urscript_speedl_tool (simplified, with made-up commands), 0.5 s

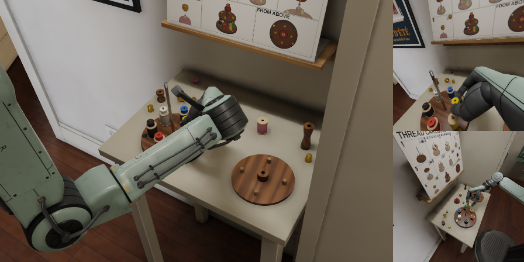R -70 684 740, -57 76 30, 49 3 87, 6, tips 20 38 149, 21 73 150, 9 54 78, -14 51 69. Camera 800, -5 70 71, 100 8 0

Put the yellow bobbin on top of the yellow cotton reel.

speedl(in_tool([-0.001, -0.045, 0.021, -0.18, 0.29, 0.20]), a=5)
rq_move(255)
set_thumb([-0.002, -0.006, 0.000])
set_index([-0.003, 0.008, 0.003])
set_middle([0.000, 0.000, 0.000])
set_ring([0.000, 0.000, -0.003])
